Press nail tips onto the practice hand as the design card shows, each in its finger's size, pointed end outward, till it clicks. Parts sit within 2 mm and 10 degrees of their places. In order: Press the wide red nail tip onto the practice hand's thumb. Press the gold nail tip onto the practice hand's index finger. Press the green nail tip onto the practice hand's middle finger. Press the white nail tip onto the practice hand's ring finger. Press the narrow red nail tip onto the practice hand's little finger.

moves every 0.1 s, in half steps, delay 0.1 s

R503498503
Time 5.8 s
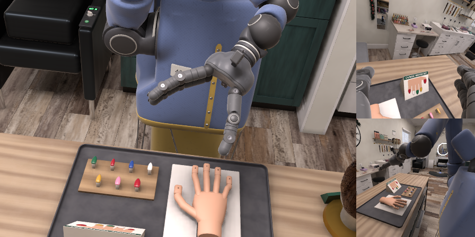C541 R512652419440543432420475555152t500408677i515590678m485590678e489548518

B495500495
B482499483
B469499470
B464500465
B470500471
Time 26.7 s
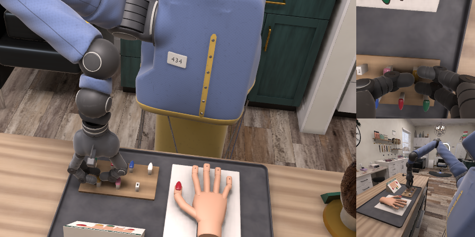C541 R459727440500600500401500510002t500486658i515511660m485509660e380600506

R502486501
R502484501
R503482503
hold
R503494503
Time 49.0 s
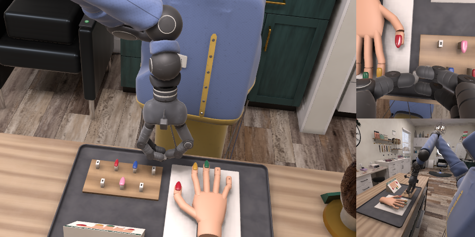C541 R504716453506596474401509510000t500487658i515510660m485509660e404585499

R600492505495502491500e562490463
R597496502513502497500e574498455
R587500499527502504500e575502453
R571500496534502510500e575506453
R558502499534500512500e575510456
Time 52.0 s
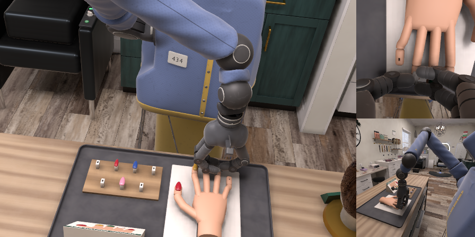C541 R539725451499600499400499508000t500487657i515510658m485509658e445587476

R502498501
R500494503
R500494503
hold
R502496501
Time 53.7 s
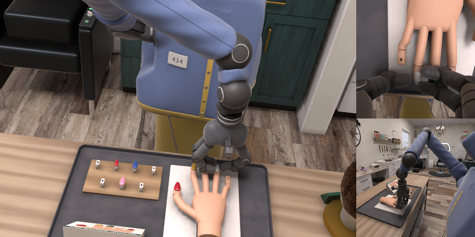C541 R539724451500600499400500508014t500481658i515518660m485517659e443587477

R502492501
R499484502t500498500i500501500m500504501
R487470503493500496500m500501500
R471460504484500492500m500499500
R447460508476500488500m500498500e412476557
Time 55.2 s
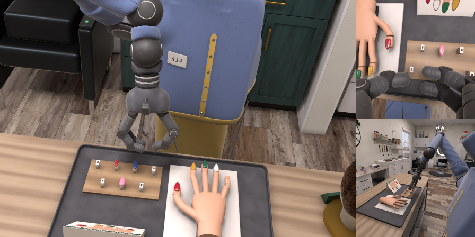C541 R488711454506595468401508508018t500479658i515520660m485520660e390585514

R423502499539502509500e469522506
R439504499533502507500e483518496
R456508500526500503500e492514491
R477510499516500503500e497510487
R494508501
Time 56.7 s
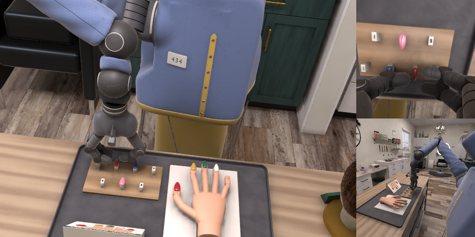C541 R469723455500600500400500509018t500479658i515520660m485520660e383595508

R502508501
hold
hold
Rt500504500i500496500m500496500
Ri500495500m500495500
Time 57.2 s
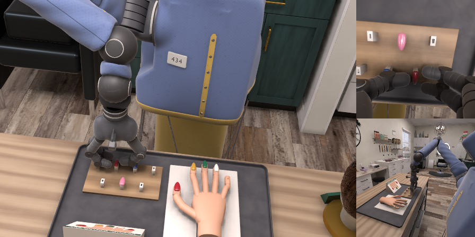C541 R469727455500600500400500509018t500479658i515520660m485520660e384596507

Rt500504500i500495500m500495500
Rt500503500i500495500m500495500
Rt500503500i500495500m500495500
Rt500503500i500495500m500495500
Rt500504500i500495500m500495500
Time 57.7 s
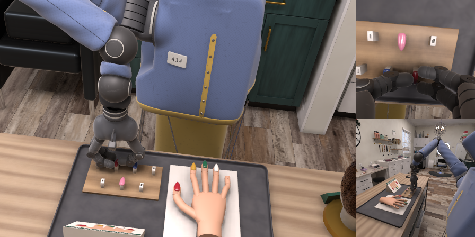C541 R469727455500600500400500509006t500485658i515513660m485513660e384596507

Rt500504500i500495500m500495500
Rt500500499i500499499m500500499
R503496503
R503494503
R502490501t500502500i500497499m500499500
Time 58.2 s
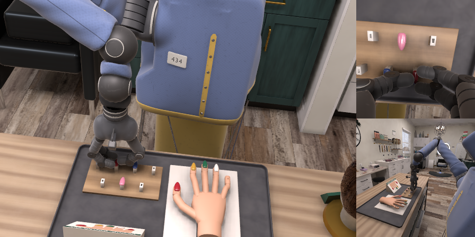C541 R469727455500600500400500509001t500486658i515511661m485509659e384596507

R502486501
R504482501
R504482501
R502488501t500501499
R502494501
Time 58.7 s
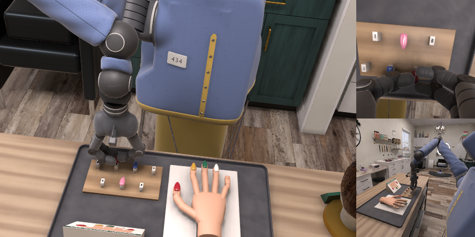C541 R470723455500600500400500509000t500487659i515509660m485509660e384595509

hold
hold
R517484501492500501500t500503499i500497499m500497499
R536470501483500499500
R557470500474500497500e515478510
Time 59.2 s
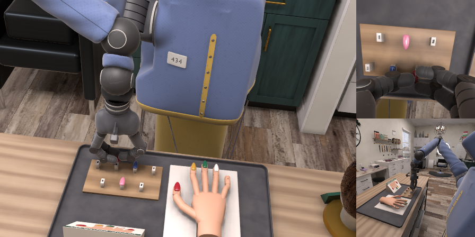C541 R472721454500600496400500509000t500487659i515509660m485508660e384594509

R569478498468502495500t500503498e526476503
R582484498467502493500
R591486497469502490500
R596490494475504487500e548486467
R597492492480504486500e555488462
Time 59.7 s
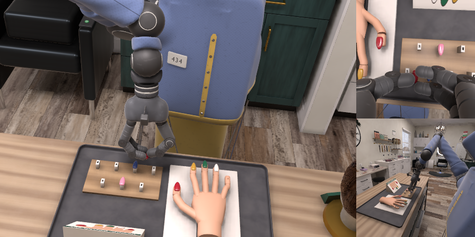C541 R492716452505595469401508510000t500487659i515509660m485508660e394587508

R600494492490502487500e560492459
R601496490500502490500
R603496489511504493500
R601496488518504497500e576502446
R600498486524504502500e584504445
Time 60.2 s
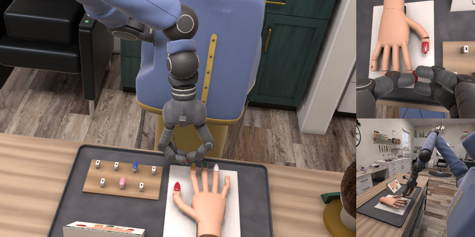C541 R519715449511594468402516514000t500487659i515509660m485508660e413583495

R595498488529502506500e593506444
R589502490531502510500e597510445
R579504490529502511500e595512451
R562506491525502510500
R544506494519500508500
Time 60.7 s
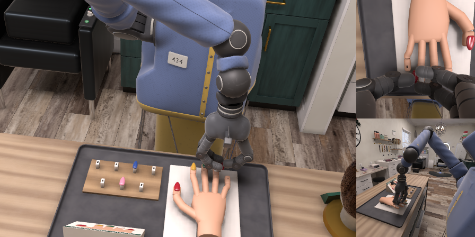C541 R540716446504600491402505519000t500487659i515509660m485508660e440584481

R523508498
R507510501502500501500
hold
hold
hold
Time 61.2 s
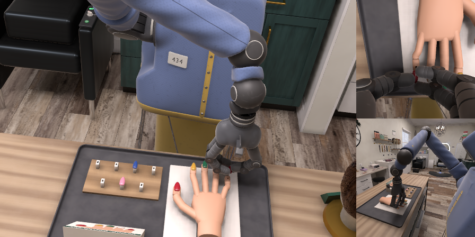C541 R546718445500600500402500519000t500487659i515509660m485508660e449586476

R501504498500496500500
R499510494500494500500
R499512494500494500500
R501512496500496500500
R501510498
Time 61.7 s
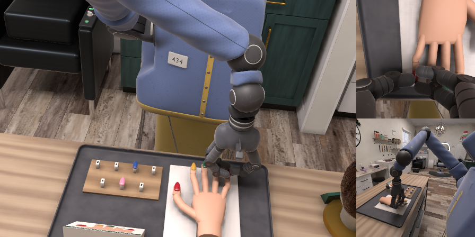C541 R545721444500600500401500515000t500487659i515509660m485508660e449587475

R502508501
R503508503
R503510503
R502514501
R502520501
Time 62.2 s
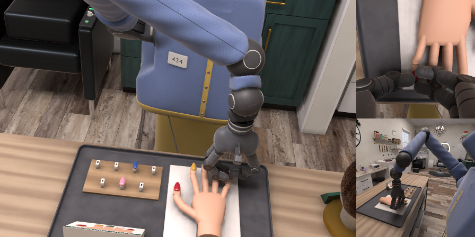C541 R545723444500600500401500515000t500487658i515508660m485508660e449589474

R502526501
R502528501
R502528501
R502526501
R502516501e500506497
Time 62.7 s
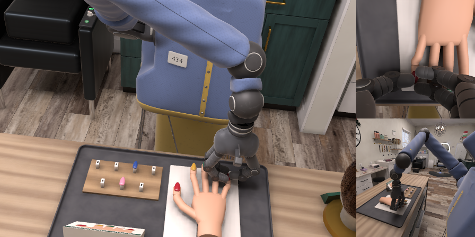C541 R545725444499600500401499515000t500487657i515509659m485508659e450590473

R502506501
R502498501
R502494501
R502494501498498499500
hold
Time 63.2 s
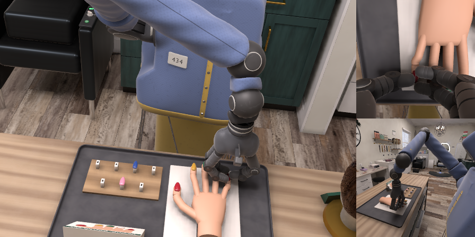C541 R545724444500600500401500515000t500487658i515508660m485508660e450589474

hold
R502498504t500502499m500498499
Rt500501500i500499500m500499500
R502500501t500499500i500501500m500501500
Rt500498500i500502500m500502500
Rt500496500i500504500m500504500
Rt500495500i500506500m500506500
